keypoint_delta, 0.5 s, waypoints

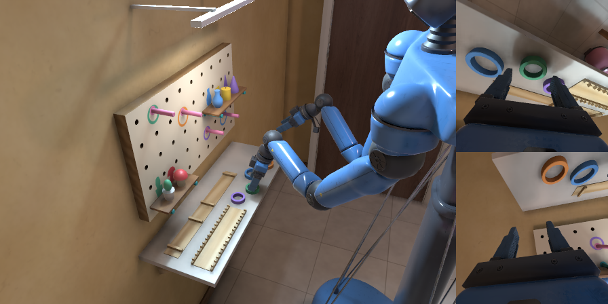R 213 771 1385, -70 64 32, -41 0 -91, 58. L 65 903 1153, -34 94 6, -16 0 -99, 78. Base. Camera 949, -2 54 84, 100 5 0

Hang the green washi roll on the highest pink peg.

R500500500 L500529499499500501499500501 B500500500
